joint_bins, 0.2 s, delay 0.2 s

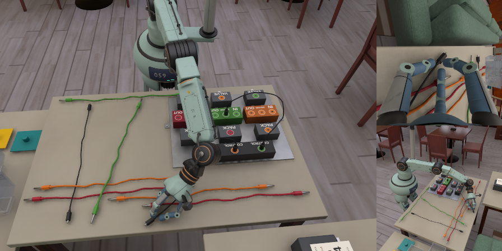R joints -15 77 34 -60 56 159, 771 40 24, 48 -59 -65, -46 -80 39, 16, tips 0 -18 147, 15 8 146, -8 10 144. Torso joints 283. Base. Camera 1131 138 884, -65 -1 -76, -3 100 1

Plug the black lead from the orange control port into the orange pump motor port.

128 128 128 128 128 128 40 128 128 128 128 128 128 125 128 129 128 128 128 128
